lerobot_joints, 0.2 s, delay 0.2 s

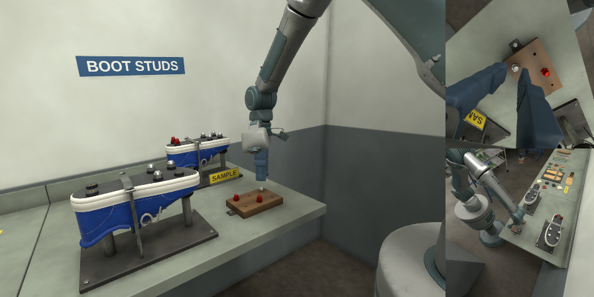R joints 14 33 106 5 45 -47, 536 -113 76, -4 8 -100, -48 87 9, 23. Torso joints 135. Camera 88 420 353, 74 -63 -25, -66 -75 -7
{"j1.pos": 14.3, "j2.pos": 32.8, "j3.pos": 106.0, "j4.pos": 5.2, "j5.pos": 44.7, "j6.pos": -47.1, "grip.pos": 25, "t1.pos": 134.6}

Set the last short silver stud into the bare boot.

{"j1.pos": 14.1, "j2.pos": 32.7, "j3.pos": 106.0, "j4.pos": 5.2, "j5.pos": 44.7, "j6.pos": -46.8, "grip.pos": 25, "t1.pos": 134.6}
